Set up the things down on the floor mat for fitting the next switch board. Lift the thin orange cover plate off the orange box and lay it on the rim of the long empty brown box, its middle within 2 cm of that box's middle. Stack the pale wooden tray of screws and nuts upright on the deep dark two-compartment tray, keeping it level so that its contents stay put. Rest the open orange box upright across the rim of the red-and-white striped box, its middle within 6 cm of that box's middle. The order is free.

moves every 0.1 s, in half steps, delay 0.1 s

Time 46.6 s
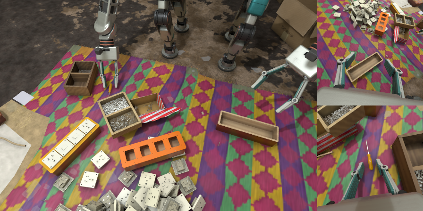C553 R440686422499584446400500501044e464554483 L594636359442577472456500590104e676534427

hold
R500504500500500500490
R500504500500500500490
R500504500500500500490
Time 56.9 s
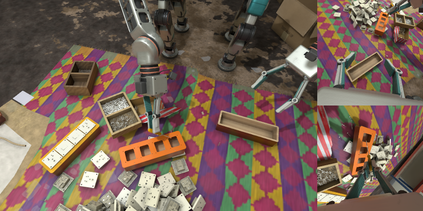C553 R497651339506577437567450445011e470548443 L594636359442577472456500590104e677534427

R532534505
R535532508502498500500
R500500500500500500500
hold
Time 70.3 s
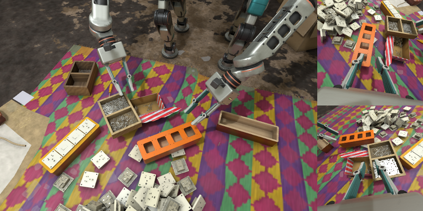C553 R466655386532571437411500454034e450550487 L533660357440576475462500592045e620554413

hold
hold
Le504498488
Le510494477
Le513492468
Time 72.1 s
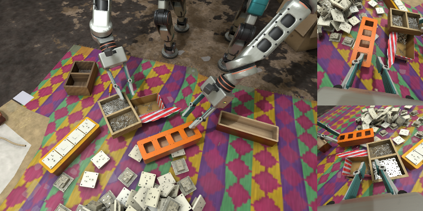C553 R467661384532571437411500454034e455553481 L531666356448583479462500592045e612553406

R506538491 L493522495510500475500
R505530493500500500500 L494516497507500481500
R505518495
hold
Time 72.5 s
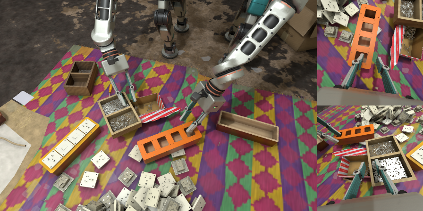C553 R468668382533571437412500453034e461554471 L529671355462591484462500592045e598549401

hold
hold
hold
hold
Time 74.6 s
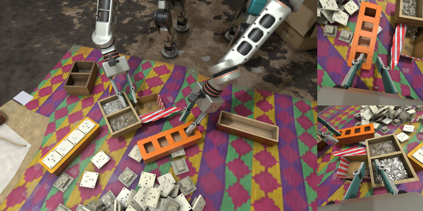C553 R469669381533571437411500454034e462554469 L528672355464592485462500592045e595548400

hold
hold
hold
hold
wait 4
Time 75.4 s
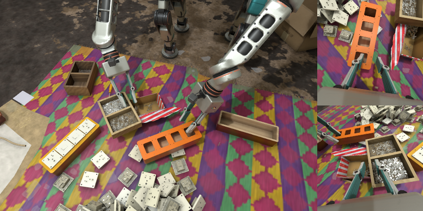C553 R469669381533571437411500454034e462554469 L528672355464592485462500592045e595548400

hold
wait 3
R500500500500500500466 L500500500500500500471
hold
hold
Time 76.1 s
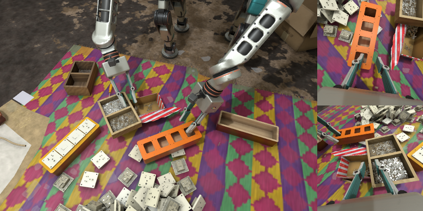C553 R469669381533571437411500454029e462554469 L528672355464592485462500592043e595548400

hold
hold
hold
L500500500500500500496
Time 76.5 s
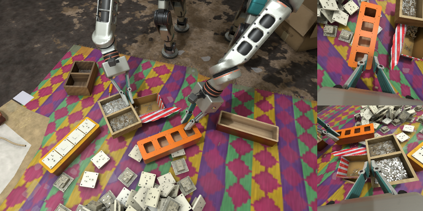C553 R469669381533571437411500454008e462554469 L528672355464592485462500592019e595548400

R500494500 L502496500497500504500
R500488500 L504492501496500510500
R498478500 L508484503493500519500
R498468500 L509476506489500529500
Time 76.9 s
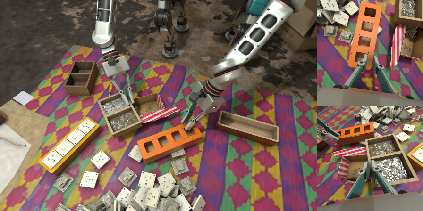C553 R469669382533571438411501454008e461554469 L529671355461591484462500592019e597549401

R498460498 L515466508487500532500e599524538
R500458498 L517458507485500534500e602518534
R502464500 L515458506487500530500
R504472503 L513466506490500525500
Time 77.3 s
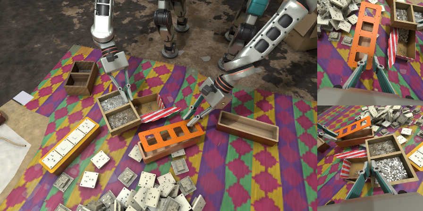C553 R468662381533571438411500454008e457553477 L531665356446581477462500592019e612552406

L507478505
R500490500
hold
hold
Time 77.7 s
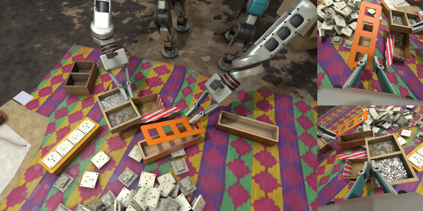C553 R469660382533571438411501453008e454552480 L532662357439576475462500592019e621553406

hold
hold
hold
L500498500
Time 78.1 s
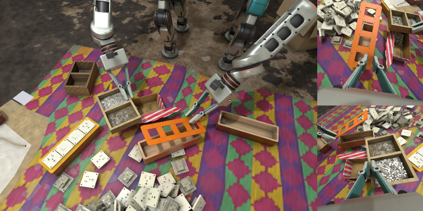C553 R469660382533571438411501454008e454552480 L532662357439576475462500592019e621553406

hold
hold
hold
R500498500
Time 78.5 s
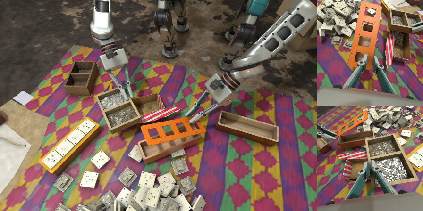C553 R469660382533571438411501453008e454552480 L532662357439576475462500592019e621553406

hold
hold
hold
hold
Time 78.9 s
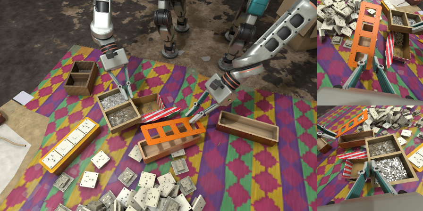C553 R469660381533571438412501453008e454552480 L532662357439576475462500592019e621553406

hold
hold
hold
hold
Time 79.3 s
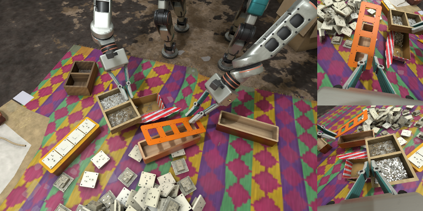C553 R469660382533571438411501454008e454552480 L532662357439576475462500592019e621553406

hold
hold
hold
hold
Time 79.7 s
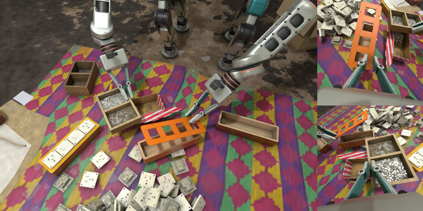C553 R469660382533571438411501453008e454552480 L532662357439576475462500592019e621553406

hold
hold
hold
hold
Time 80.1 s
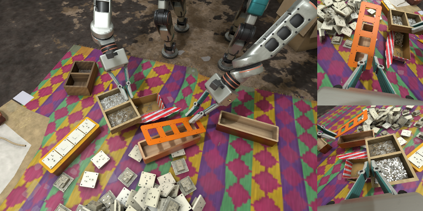C553 R469660382533571438411501454008e454552480 L532662357439576475462500592019e621553406

hold
hold
hold
R488496512500504500500 L521498497500504500500
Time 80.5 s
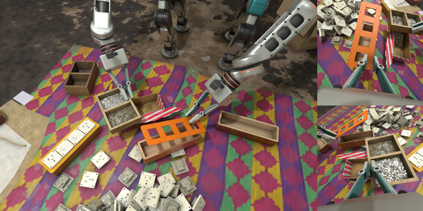C553 R469660382533571438411501454008e454552480 L532662357439576475462500592019e621553406

R476494527500508500500 L544498491500508498500
R454488547498514502500 L579496484501516494500
R437488565499518504500 L602494482504520490500
R424488581500522502500 L622494483504524488500
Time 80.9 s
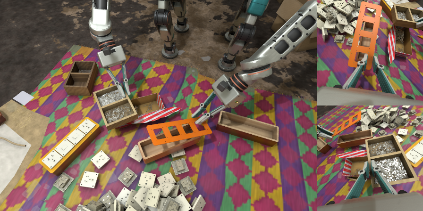C553 R465659386531570436410501457008e453552484 L540662355440577478467501594019e627551402

R419488590502524502500 L628494484504528488500
R417488592500526500500 L630496486504530488500e575464463
R415490592500526502500 L629498488504530488500
R415494590500526502500 L631502492502532488500
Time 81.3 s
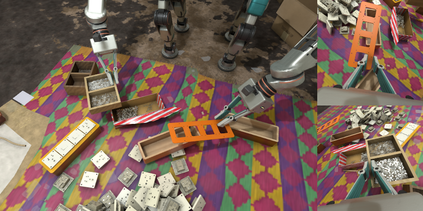C553 R451656401521571432404501471008e451549499 L562661352443582489482501598019e641545394

R415498592502524502500 L632506499502534486500
R414504594502526500500 L633510507500536486500
R414508594502526500500 L630512512500538486500
R414512594502526500500 L630516521498538486500
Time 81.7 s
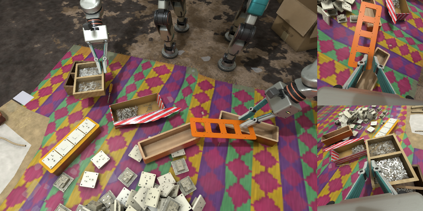C553 R437656417511570430401501485008e453546511 L584662352449586501502500600019e650541393

R415516590502526502500 L630520525498540486500
R422526583502524502500 L625530528496540485500
R436536573502520502500 L615538526496538485500
R458544548502514500500 L582550519498528489500
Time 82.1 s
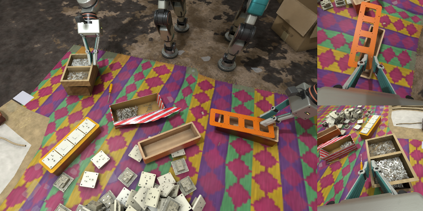C553 R422659432500570429400500500008e458545515 L606666356458590510526501597019e655539393

R480546525 L549558512499516494500
R495540505 L520554503499506496500
R503530494 L506540501
R501518494 L500522502
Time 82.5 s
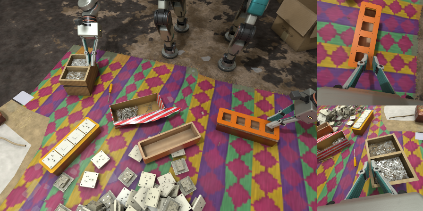C553 R418666437498571429400501504008e459549508 L615675358462591514535501594019e646543393

L500510502
hold
hold
hold
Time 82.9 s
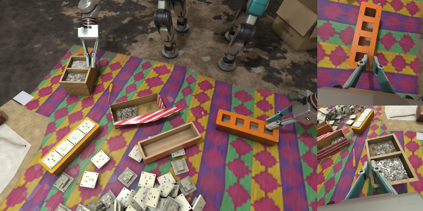C553 R418668437497571429400500504008e459550504 L615677358463592513535501594019e640544392

hold
hold
hold
hold
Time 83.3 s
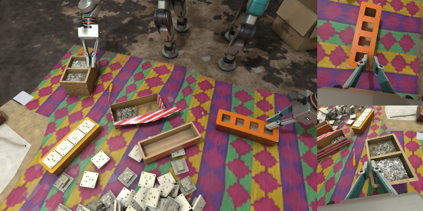C553 R418668437497571429400500504008e459550505 L615677358463592513535501594019e640544392

hold
hold
hold
hold
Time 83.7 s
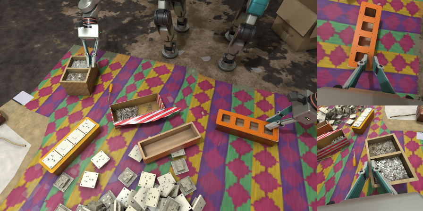C553 R418668437497571429400500504008e459550505 L615677358463592513535501594019e640544392

hold
hold
hold
hold
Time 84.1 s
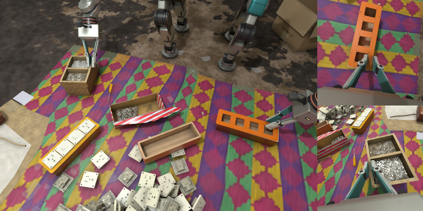C553 R418668437497571429400500504008e459550505 L615677358463592513535501594019e640544392

hold
hold
hold
hold
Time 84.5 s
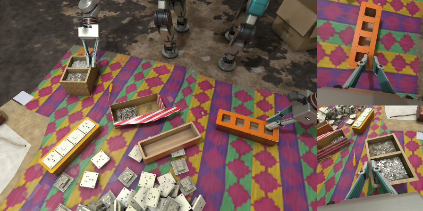C553 R418668437497571429400500504008e459550505 L615677358463592513535501594019e640544392

hold
hold
hold
hold
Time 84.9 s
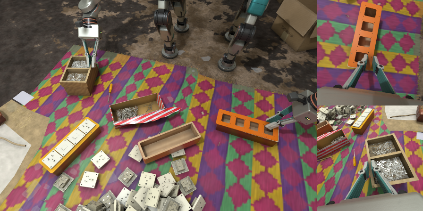C553 R418668437497571430400500504008e459550505 L615677358463592513535501594019e640544392

hold
hold
hold
hold
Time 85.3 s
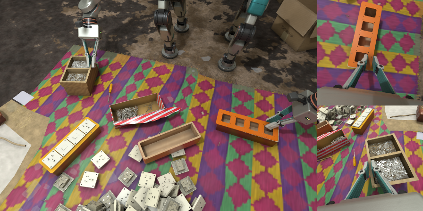C553 R418668437497571429400500504008e459550505 L615677358463592513535501594019e640544392

hold
hold
hold
hold
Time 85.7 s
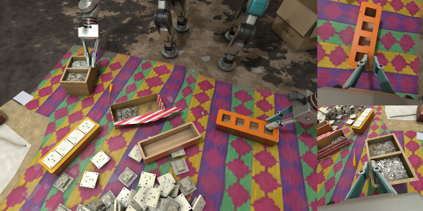C553 R418668437497571429400500504008e459550505 L615677358463592513535501594019e640544392

hold
hold
hold
hold
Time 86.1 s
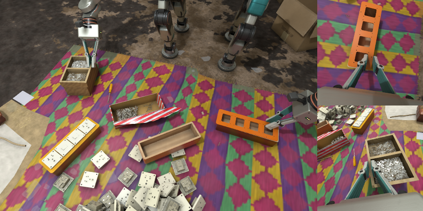C553 R418668437497571430400500504008e459550505 L615677358463592513535501594019e640544392

hold
hold
L500502500
hold
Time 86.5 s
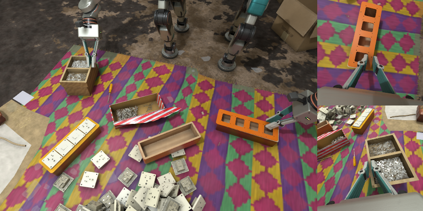C553 R418668437497571430400500504008e459550505 L615677358463592513535501594019e640544392

hold
hold
hold
hold
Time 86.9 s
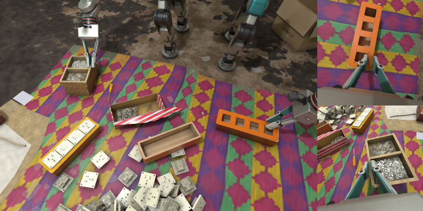C553 R418668437497571430400500504008e459550505 L615677358463592513535501594019e640544392

hold
hold
hold
hold
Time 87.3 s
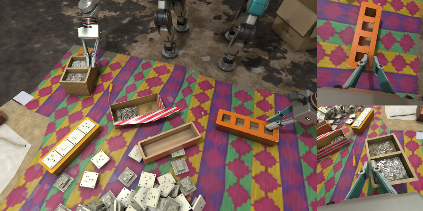C553 R418668437497571430400500504008e459550505 L615677358463592513535501594019e640544392

hold
hold
hold
hold
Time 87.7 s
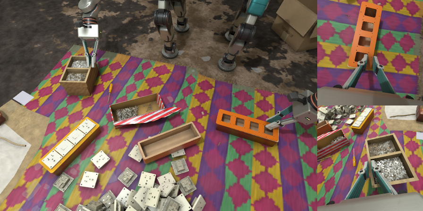C553 R418668437497571430400500504008e459550505 L615677358463592513535501594019e640544392

hold
hold
hold
hold
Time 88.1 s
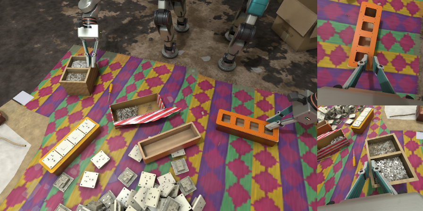C553 R418668437497571430400500504008e459550505 L615677358463592513535501594019e640544392

hold
hold
R502502498498500502526 L500502500500500500527
hold
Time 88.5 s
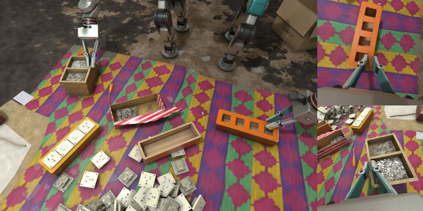C553 R418668437497571430400500504008e459549505 L615677358463592513535501594019e640544392

hold
hold
R502496502
R501486508 L502492498
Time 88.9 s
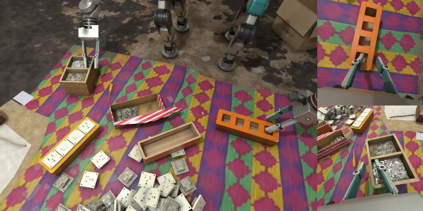C553 R418668436496571429400499505034e460550504 L615677358463592513535501594046e640544392

R500472512 L506480499
R499446520 L515464496
R504426523500498500500 L515452496502500502500e585466501
R524416502500488500500e468444598 L501440492503496507500
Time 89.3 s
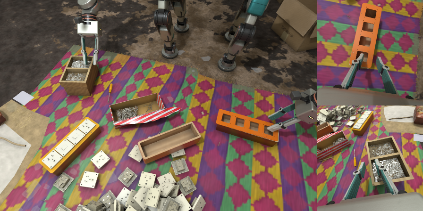C553 R418662439496571430400499505034e460548511 L616673357463592513535501594046e646543393

R545416469500476500500e446444572 L481434489503490509500
R567432434500466498500e428456531 L450444486503482509500
R579450413500460498500e422472494 L423464486501478506500
R582464404500456498500 L403482485501474504500
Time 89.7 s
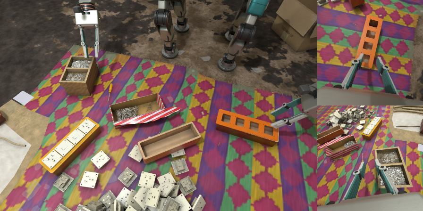C553 R424650435503571430400499494034e453538525 L614664355460591512530501595046e659536393

R583468400500454498500 L395490485499474504500
R583468400500454500500 L393490483499472504500
R584470402502454500500 L395490485499472504500
R586472404502454500500 L395490483499472504500
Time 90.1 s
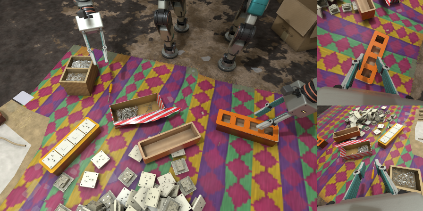C553 R440644416523572434406499466034e439536518 L595661352456590505513501599046e657536391

R587472409502454500500 L395492485499472504500
R589474413502454500500 L397494488499472506500
R591474413502454500500 L392494489499472506500
R590476417502452500500 L393496495499474508500
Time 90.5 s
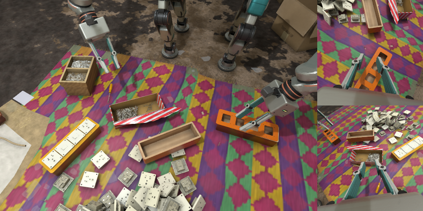C553 R455639400539572443418499442034e431537504 L577660350453588497497502600046e650539389

R592478419502452500500 L393496499497474508500
R593480424502454500500 L394500504496474510500e447528518
R595480426502454500500 L395502510498472514500
R594482428502454502500 L396506516498474516500
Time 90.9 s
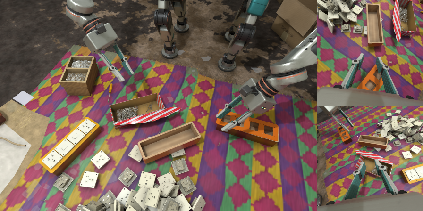C553 R470635387553573457437499422034e431541487 L559659350450586489482502598046e642543391

R594482430502454502500 L399508525497474520500e434546575
R594482432502454502500 L406510530495478521500e432544582
R591484437502456502500 L419516538495480521500e436536571
R577486447500462502500 L436516532495484517500e450520545
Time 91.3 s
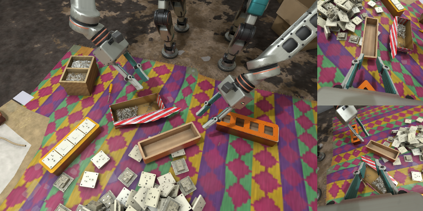C553 R486633375562574473460499408034e435544468 L542661354443580480468500595046e631549400

R559490459500472500500 L451512527496488514500e462512522
R534494475500482500500 L471506516497492508500e478504511
Le489502504
hold
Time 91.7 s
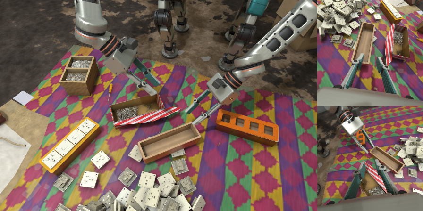C553 R496631368565574483475499403034e441544454 L534662358439575475462500592046e624552406

hold
hold
hold
R500500500
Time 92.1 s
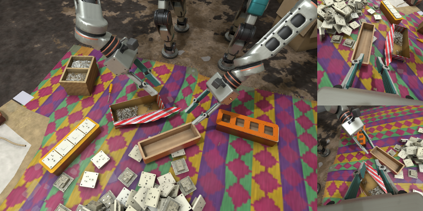C553 R496631368565574483476499403034e442544453 L534663359439575474461500592046e623552406

hold
hold
hold
hold
